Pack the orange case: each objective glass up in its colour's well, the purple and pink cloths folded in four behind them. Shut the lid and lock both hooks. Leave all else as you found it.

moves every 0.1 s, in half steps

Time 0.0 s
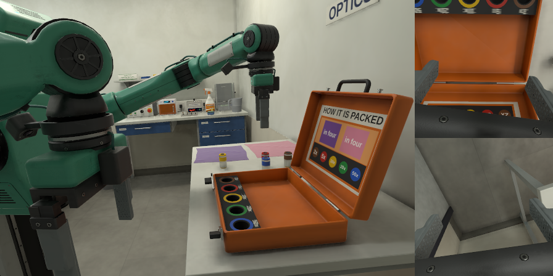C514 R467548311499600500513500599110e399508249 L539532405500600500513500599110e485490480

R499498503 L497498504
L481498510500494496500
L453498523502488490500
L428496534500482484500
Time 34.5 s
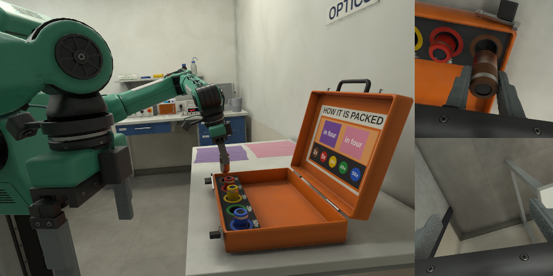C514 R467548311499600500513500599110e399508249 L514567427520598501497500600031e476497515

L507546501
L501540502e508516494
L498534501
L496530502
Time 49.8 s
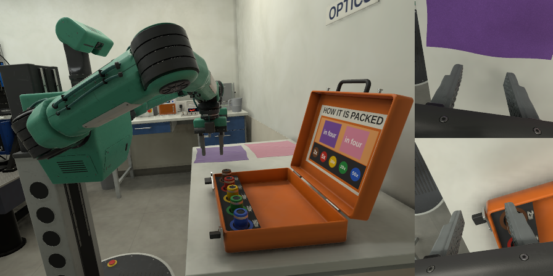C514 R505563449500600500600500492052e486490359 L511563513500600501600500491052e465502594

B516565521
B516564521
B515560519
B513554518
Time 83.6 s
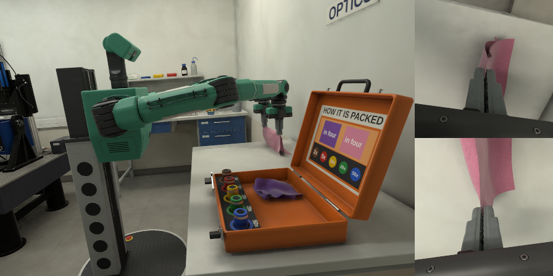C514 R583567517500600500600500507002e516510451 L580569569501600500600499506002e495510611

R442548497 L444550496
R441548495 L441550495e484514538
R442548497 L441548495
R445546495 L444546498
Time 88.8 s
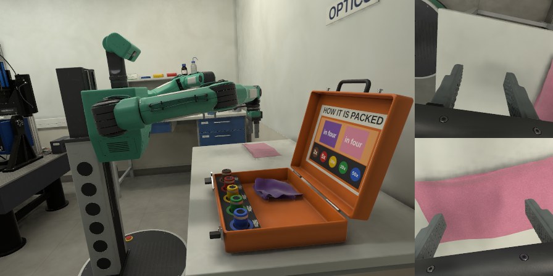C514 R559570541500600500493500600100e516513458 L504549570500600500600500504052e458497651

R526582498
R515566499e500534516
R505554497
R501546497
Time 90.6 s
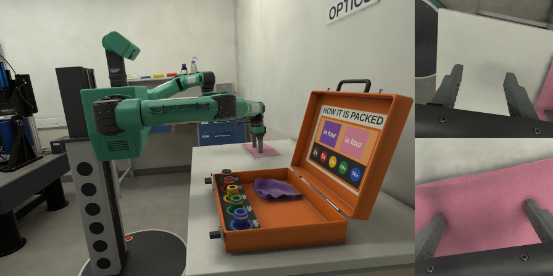C514 R564591541501600500494500600099e516523461 L504549570500600500600500504052e459496651

R496508497500500500490
R499508498500500500490
R496506497500498500490
R496506497500500500490
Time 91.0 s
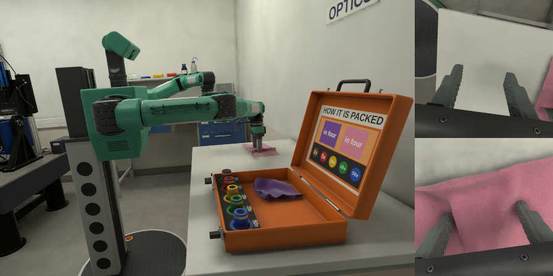C514 R563591541501600500493500600080e516523461 L504549570500600500600500504052e459496651

R498506496500500500490
R499504498500500500490
R498504496500500500490
R496504497500500500490
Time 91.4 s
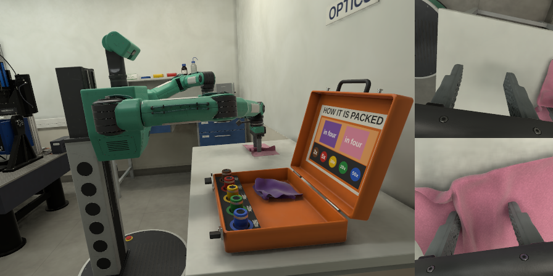C514 R563591541500600500493500600060e516523461 L504549570500600500600500504052e459496651

R496502497500500500490
R496502497500500500490
R496502497500500500490
R497502499500500500490
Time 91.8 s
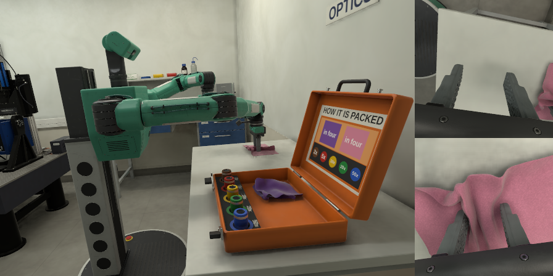C514 R563591541500600500494500600041e516523461 L504549570500600500600500504052e459496651

R497502499500500500490
R498502496500500500490
R498502496500500500490
R498502496500500500490
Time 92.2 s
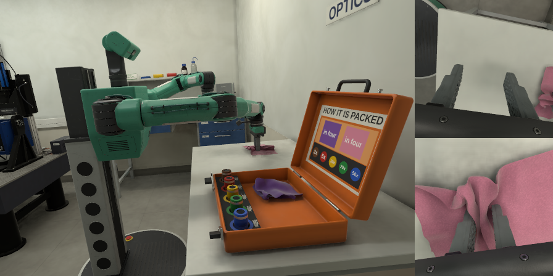C514 R563591541500600500494500600021e516523461 L504549570500600500600500504052e459496651

R497502499500500500490
R497502499500500500494
R498502496500500500494
R498502496
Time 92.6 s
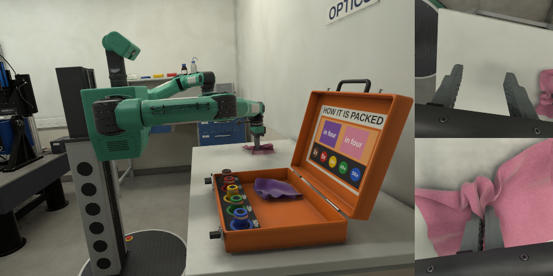C514 R563591541500600500494500600004e516523461 L504549570500600500600500504052e459496651

hold
hold
R497470499
R499436498
R497414495
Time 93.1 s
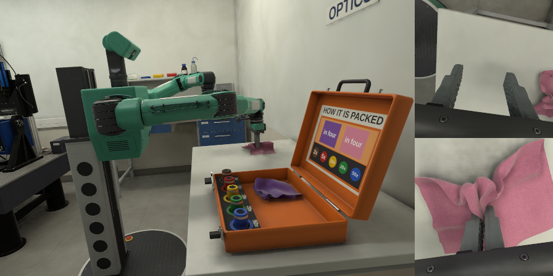C514 R564584541500600500494500600004e516520461 L504549570499600500600501504052e459496651

R496410488500502500500
R496406475500514500500
R494404463500528500500
R491410448501538502500
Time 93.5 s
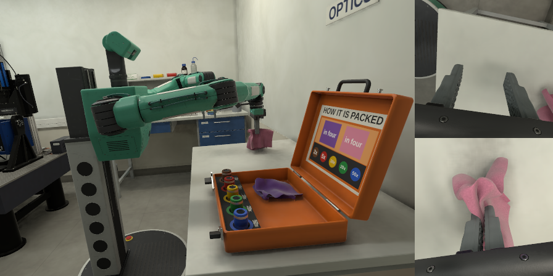C514 R563565536501600500504500600004e516509455 L504549570500600500600500504052e459496651

R489422433501542502500
R489440420500544500500
R486460414500544500500
R485478408501544502500
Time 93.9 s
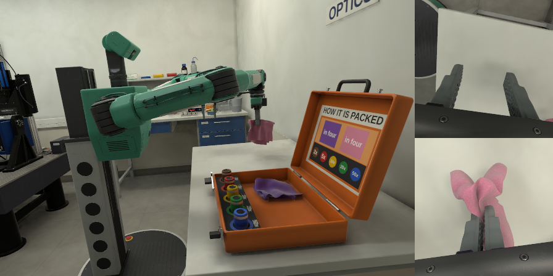C514 R561553523501600500532500595004e514502439 L504549570500600500600500504052e459496651

R483486400501546502500e484486411
R484492398500544500500
R484492398500544500500
R482494394501544502500
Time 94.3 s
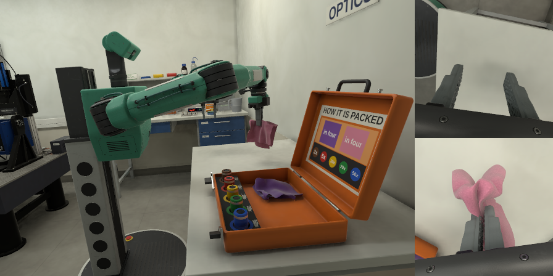C514 R558550499501600500565499576004e510499418 L504549570500600500600500504052e458496651

R483494396501544502500
R485492395498544501500
R485492395498544501500e462498425
R486492397500544500500e459498427
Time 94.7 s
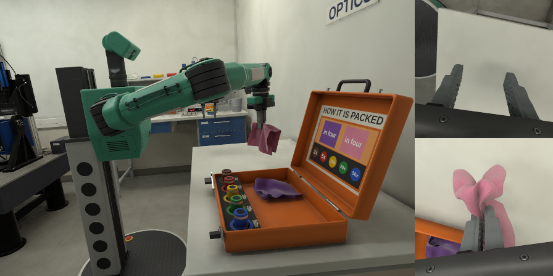C514 R555549476500600500586500551004e502499399 L504549570500600500600500504052e458496651

R491494398500542500500e457502432
R495496401500534500500e460504442
R498498406501524502500
R499500410500516500500
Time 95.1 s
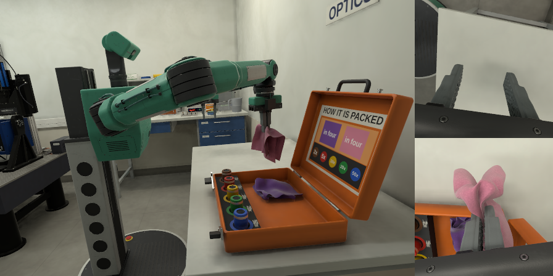C514 R554548455500600500596500527004e492500385 L504549570500600500600500504052e458496651

R502500410498510501500
R505500411498508501500
R508500412500508500500
R508502412500506500500
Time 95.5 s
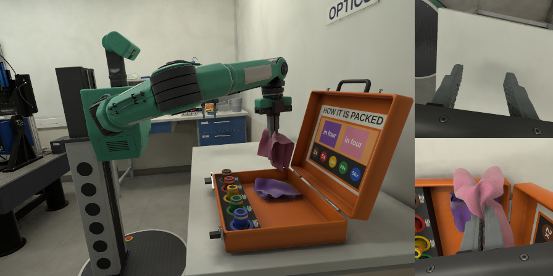C514 R556549436500600500598500520004e485503375 L504549570500600500600500504052e459496651

R508502412498506501500e473502476
R508502412497508499500
R509498414499508498500
R508500412500508500500
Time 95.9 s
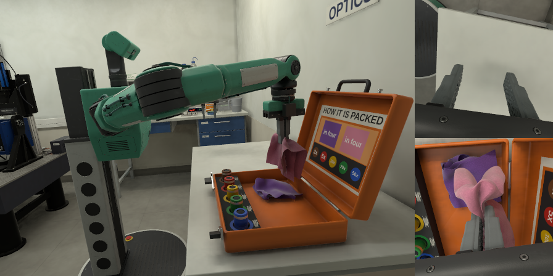C514 R558549417500600500599500515004e478505369 L504549570500600500600500504052e459496651

R509502411498508501500
R509502414497508499500
R508500412499508498500
R508500412500508500500
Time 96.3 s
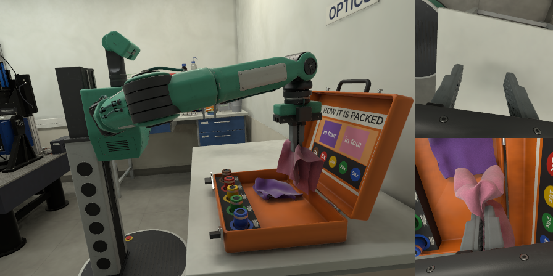C514 R561550397500600500600500509004e473507365 L504549570500600500600500504052e459496651

R507500415500508500500
R507500424497506499500e496500497
R505500436497504499500e500496500
R502498465
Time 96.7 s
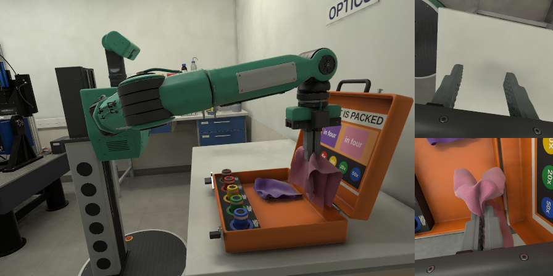C514 R563551381500600500600500504004e472508364 L504549570500600500600500504052e459496651

R499498489500502500500
hold
hold
hold
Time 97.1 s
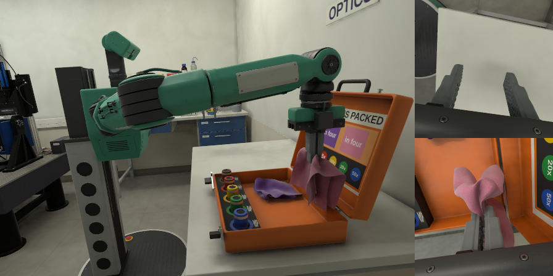C514 R563551379500600500600500504004e472508364 L504549570500600500600500504052e459496651

R498496501
hold
hold
hold
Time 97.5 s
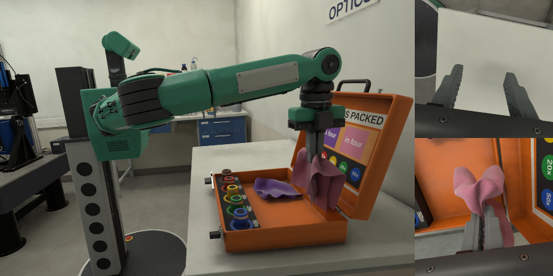C514 R563551379500600500600500504004e472508364 L504549570500600500600500504052e459496651

hold
R499502503 L498500496500500500460
R502528504 L493500470499500498460
R506558503 L488502439497502499463
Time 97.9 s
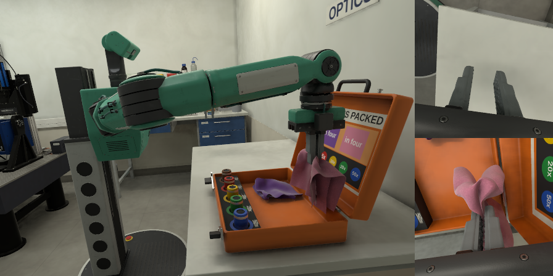C514 R564553379500600500600500504004e472509364 L503549567500600500600500504016e460496650

R504576500499502498500 L484502415496502500500
R496578500 L482504403496500500500e559480441
R476570502 L479504398495500498500e561478431
R455558501 L478502399493500499500e556482431
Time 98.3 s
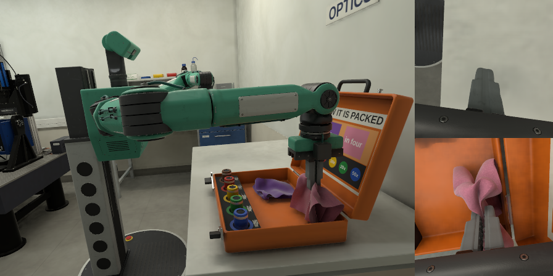C514 R563570379500600500600500503004e470514362 L500550547500600497600500504000e473492637

R442550502 L478504399493500499500e556486427
R439546501 L480504399493500499500e555490421
R444544501 L480504399e553492417
R445542502 L482504398493500499500e547492414
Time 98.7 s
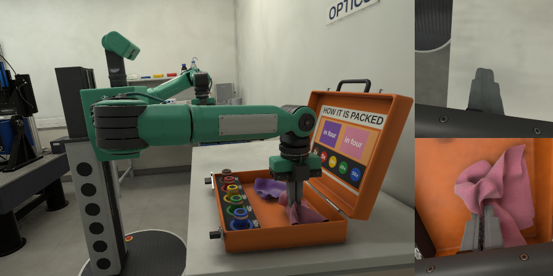C514 R551581379501600499600500503004e460518356 L496551524500600493600500504000e485488620

R449534502 L482504398493500499500e542492412
R455526501500500500526 L480502399493500499500e538494410
R473514501 L479502400493502499500e533498410
R488502502501500502540 L479504398493502499500e530500407
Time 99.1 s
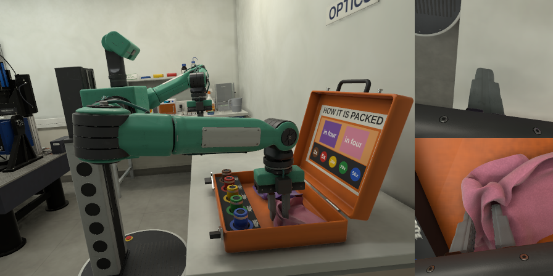C514 R542587379501600499600499503030e453520353 L493552502500599489600500503000e493486601

R494494501500498500522 L482504398493500499500e524502405
R492490502 L481504401493500499500e520502406
R485486501500500500500 L480502402493500499500e514502407
R480478504 L480502399493500499500
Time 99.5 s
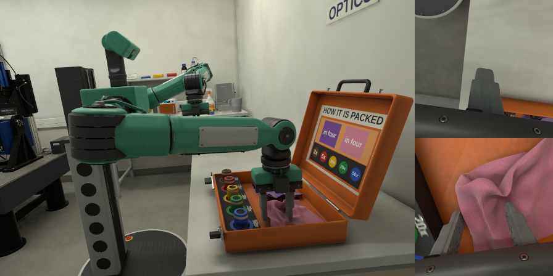C514 R541586379500600499600500503052e451520352 L489553480500599484600500503000e497486580

R480466504 L480504399495500498500
R484452508500500500464 L481502401495500498500
R489446517 L484502415493502499500e497508422
R495452525 L487502437
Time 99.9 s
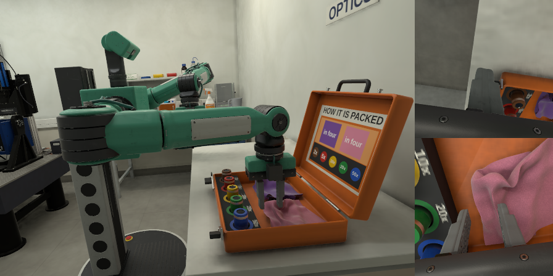C514 R537578380500600500600500503024e448519351 L485554458500598481600500502000e498488560

R506476533 L493500470
R512504535 L498498492
R510528522
R503544510
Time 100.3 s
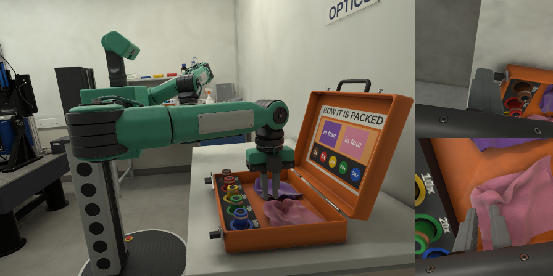C514 R539576386500600499600500503016e452519353 L485554454500598480600500502000e497488557

R498548501
R496542500
R498510501
R499480503
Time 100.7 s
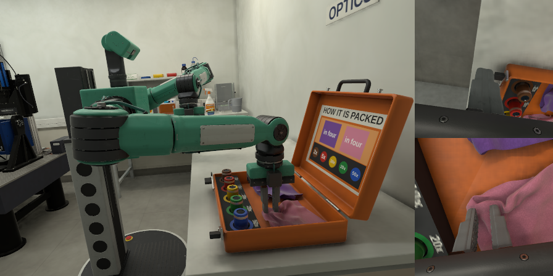C514 R539585386500600499600500503016e452520353 L485555454500598480600500502000e497488557

R499466503e504488503
R496470502 L496498502
R498482501
hold
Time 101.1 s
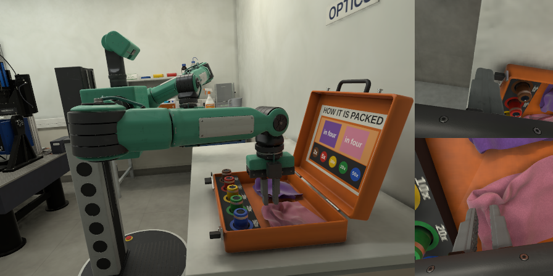C514 R539580386500600499600500503016e452519353 L485554454500598480600500502000e497488557

hold
hold
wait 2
R497496504 L497498504
R498496505 L498498505
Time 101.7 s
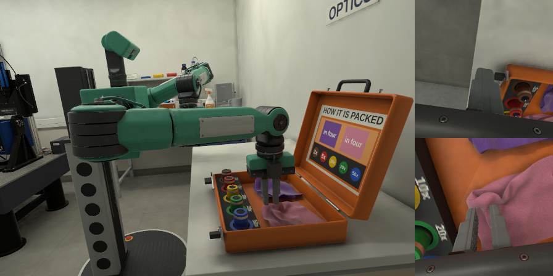C514 R539580386500600500600500503016e452519353 L485554454500598480600500502000e497488557

hold
hold
hold
R507488478
R516480453
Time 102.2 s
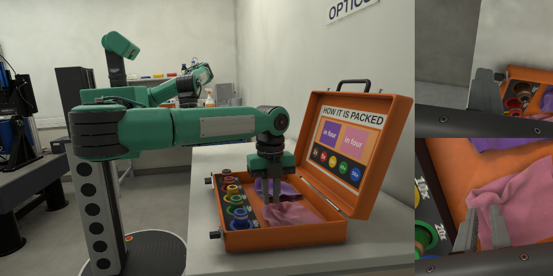C514 R540579385500600499600500503016e452519353 L485554455500598480600500502000e497488557

R520482440
R522490439
R522498439500502500500
R520506444
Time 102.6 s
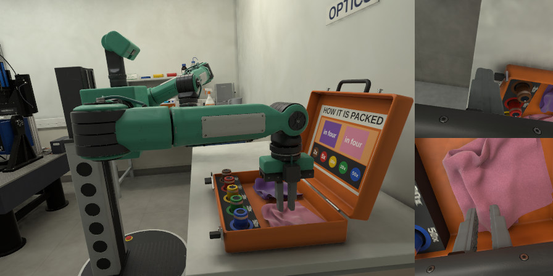C514 R545577371500600500600500503016e453519353 L485554454500598480600500502000e497488557

R512522464
R505536484
R499540494
R497532499
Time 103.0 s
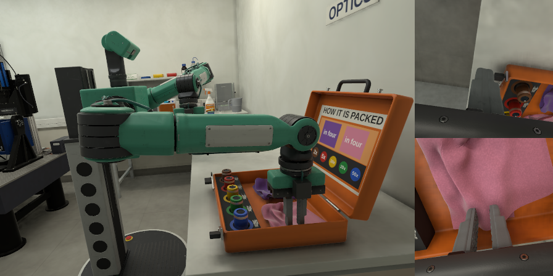C514 R548585366500600500600500502016e455520354 L485554454500598480600500502000e497488557

R497500504
R497466504
R499448503e504484503
R498452501
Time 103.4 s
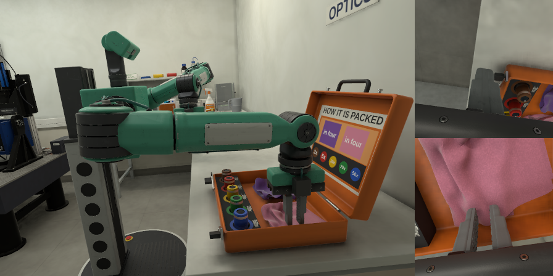C514 R547581366500600500600500502016e455519354 L485554454500598480600500502000e497488557

R498470501
hold
hold
R497488533
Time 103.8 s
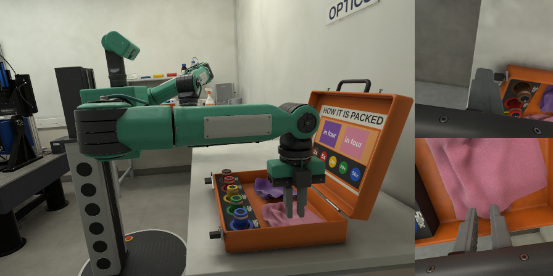C514 R547577366500600500600500502016e454518354 L485554454500598480600500502000e497488557

R495480566500498500500
R493478590
R493482597
R492490604
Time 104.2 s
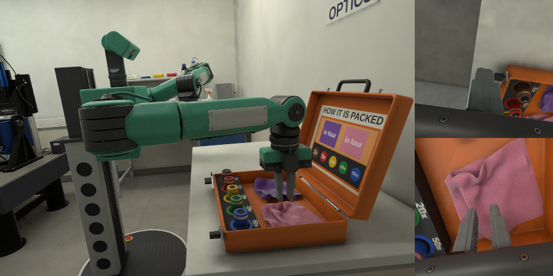C514 R546574383500600500600500503016e457517355 L485554455500598480600500502000e497488557

R491496607e534490516
R492500608e537486519
R492498608502500499500
R490500609
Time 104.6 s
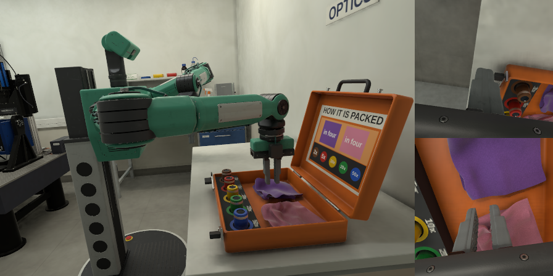C514 R545574406500600499600500503016e464515359 L485554455500598480600500502000e497488557

R492502600
R494514578
R494526553
R494536528
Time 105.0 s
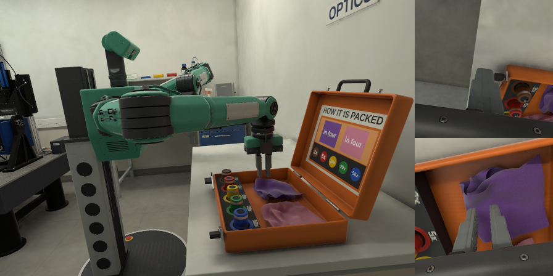C514 R543577422500600500600500503016e472515363 L485554455500598480600500502000e497488557

R497542511
R498544501
R498540501e506508503
R498524501
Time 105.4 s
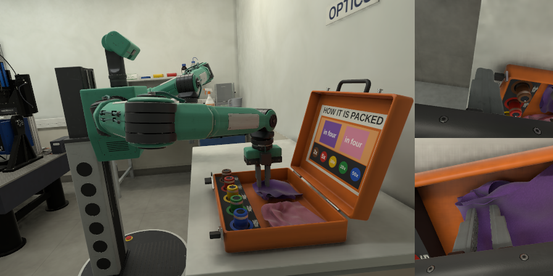C514 R543587423500600500600500503016e473518364 L485554454500598480600500502000e497488557

R498502501
R498474501
R498452501
R498444501
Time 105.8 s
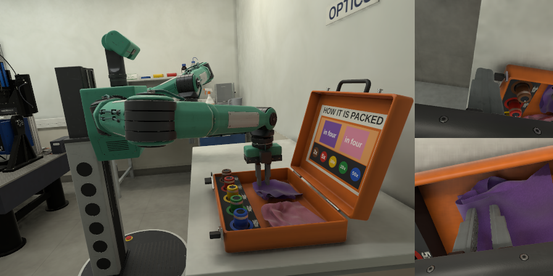C514 R543583423500600500600500503016e472516363 L485555454500598480600500502000e498488557

R496448502
R499466503
hold
hold
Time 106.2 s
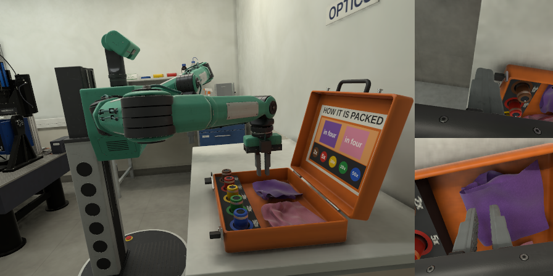C514 R543576423500600500600500503016e472515363 L485554455500598480600500502000e498488557

hold
R498466501499500498516e497502499
R504430498500500496500e495494498
R515406490500500487500e492484498
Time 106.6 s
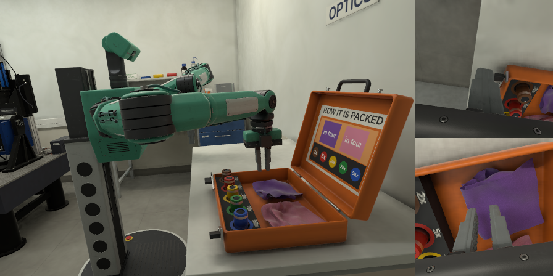C514 R544569423502600500600498503016e471514363 L485555454500598480600500502000e497489557

R531400481500500479500e489474497
R540398474500500475500
R545402469499500473500
R548404467500500470500
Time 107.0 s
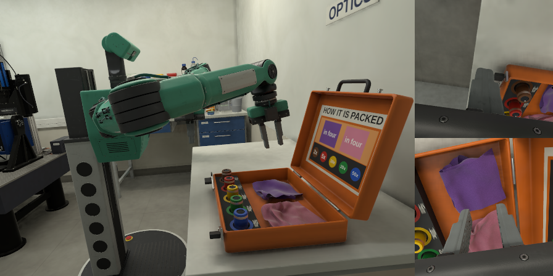C514 R552548418519598501598481503032e468509362 L485554454500598480600500502000e497489557

R553404467500500470500
R554406465500502470500
R555410464500500470500e496482502
R555410464499500469500
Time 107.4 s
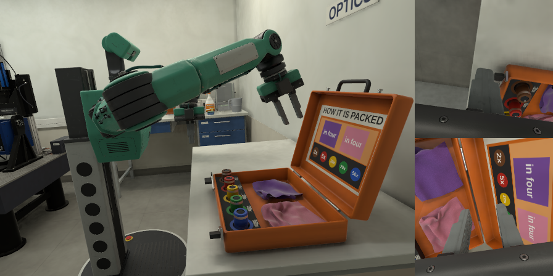C514 R564529410540592502592460503032e467506362 L485554454500598480600500502000e497489557

R555406464499500469500
R553408463499500473500
R554408465500500475500
R561418470499500478500
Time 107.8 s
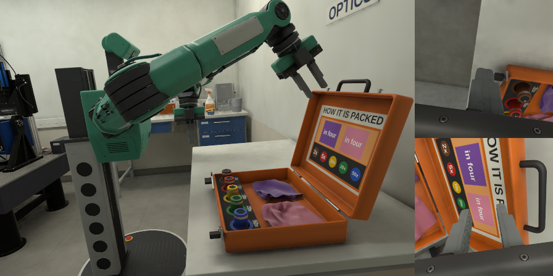C514 R577509402557582502582442502032e469502364 L485554454500598480600500502000e497489557

R566434476500500482500
R569466488499500489500e540478533
R563492498
R535502502
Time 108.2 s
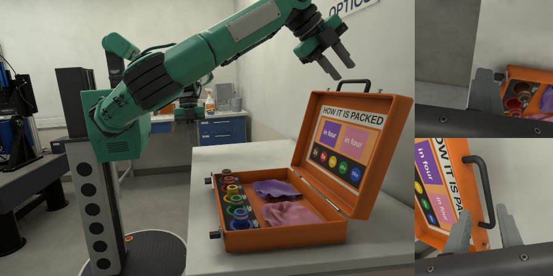C514 R591501398564577502577436503032e476498370 L485554455500598480600500502000e497488557

hold
R496498502
hold
hold
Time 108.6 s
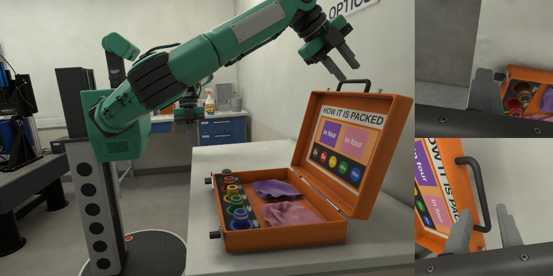C514 R593501398564577502577436502032e477498371 L485554454500598480600500502000e497488557

hold
R497498504
R497498504
hold
hold
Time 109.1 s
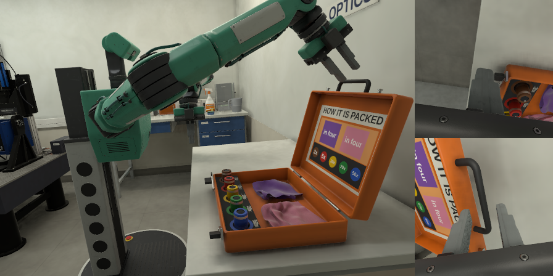C514 R593501399564577502577436503032e477498371 L485554454500598480600500502000e497488557

R511514503
R523530501500502500500
R530538500
R526534502
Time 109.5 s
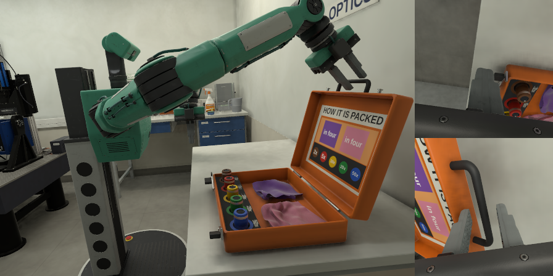C514 R598508399564577502577436502032e479500372 L485554454500598480600500502000e497488557

R515518503499500498500
hold
hold
R501504502500500500477
